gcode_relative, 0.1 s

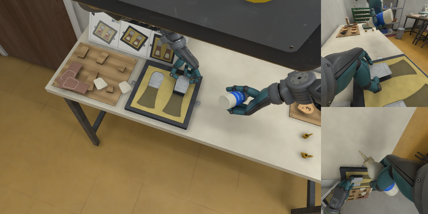R 190 -151 135, 19 95 -24, -46 -13 -88, 12, tips 16 32 123, 21 59 124, 4 60 123, -13 64 121. L 245 15 36, -52 -1 -86, -3 100 1, 27, tips 16 -18 107, 16 -77 108, 6 -44 69, -10 -42 61. Base. Camera -280 -44 793, 45 12 -88, 35 -93 5

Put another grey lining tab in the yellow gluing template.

T1 G91 G1 X0.0 Y0.0 Z0.0 A0.0 B0.0 C0.0 S0.0
T2 G91 G1 X0.0 Y0.0 Z-1.0 A0.0 B0.0 C0.0 S24.2
